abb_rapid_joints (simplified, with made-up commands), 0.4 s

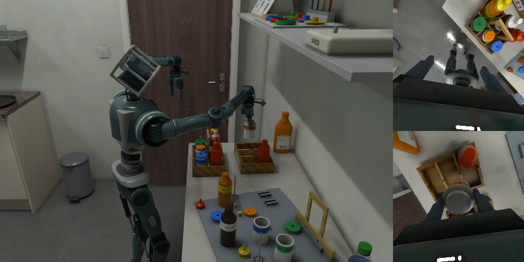R joints 92 11 -65 35 63 -101 56, 658 -199 269, 11 -8 -99, -59 -81 0, 66. L joints 135 36 -96 108 131 -98 74, 334 114 416, 0 0 -100, 0 -100 0, 110. Torso joints 498. Base. Camera -451 -1493 982, 45 79 -41, 86 -50 -1
T_ROB_R: MoveAbsJ [91.9,11.1,-65.0,34.8,63.1,-101.4,55.7], v10, fine, tool0;
T_ROB_R: g_MoveTo 65.9;
T_ROB_L: MoveAbsJ [135.1,35.6,-95.6,108.3,131.3,-98.3,73.9], v10, fine, tool0;
T_ROB_L: g_MoveTo 110.0;
Set_torso [498.1];
Set_base [0.0,0.0,0.0];

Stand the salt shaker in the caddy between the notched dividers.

T_ROB_R: MoveAbsJ [85.8,7.4,-66.5,31.8,61.3,-93.9,57.2], v200, fine, tool0;
T_ROB_R: g_MoveTo 62.7;
T_ROB_L: MoveAbsJ [135.2,35.7,-95.5,108.3,131.4,-98.3,73.9], v10, fine, tool0;
Set_base [0.0,0.1,0.0];
